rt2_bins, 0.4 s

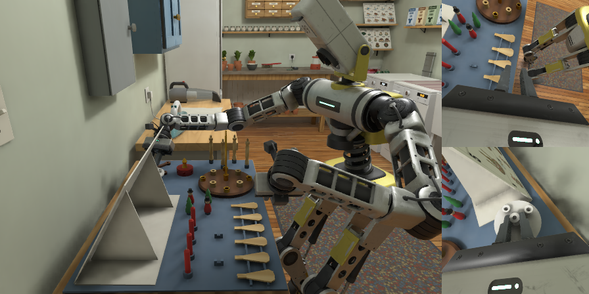R 663 -269 86, 46 61 -64, 80 -60 1, 18. L 405 188 162, -23 -66 -71, -94 33 0, 21. Base. Camera 768 796 562, -32 -88 -35, -94 34 0

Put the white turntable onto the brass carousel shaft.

0 96 148 157 128 128 185 255 128 128 128 128 128 128 207 128 128 128
